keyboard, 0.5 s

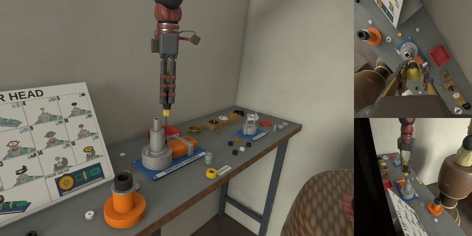R -26 180 663, 0 100 -1, -14 1 99, 31. Camera 411, 1 36 93, 100 -3 0

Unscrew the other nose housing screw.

> d2 q63 x9
